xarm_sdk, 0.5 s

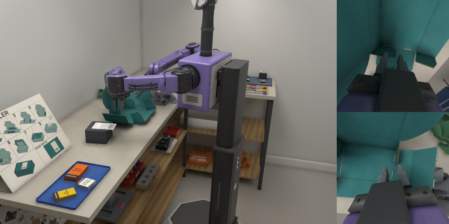R 529 -93 110, 53 12 -84, 48 -86 19, 29. L 522 123 85, 1 0 -100, -98 -21 -1, 29. Base. Camera -544 1547 768, 43 -82 -37, -88 -47 1
right.set_servo_cartesian([529.2, -93.0, 109.5, 167.6, -30.5, 35.9])
right.set_gripper_position(259)
left.set_servo_cartesian([522.2, 122.7, 85.1, -179.7, 0.2, -77.7])
left.set_gripper_position(260)
base.move(0.0, 0.0, 0.0)

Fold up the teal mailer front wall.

right.set_servo_cartesian([412.6, -60.3, 87.3, 139.7, -7.7, 92.6])
right.set_gripper_position(480)
left.set_servo_cartesian([522.6, 123.6, 81.1, -180.0, 0.2, -77.6])
left.set_gripper_position(262)
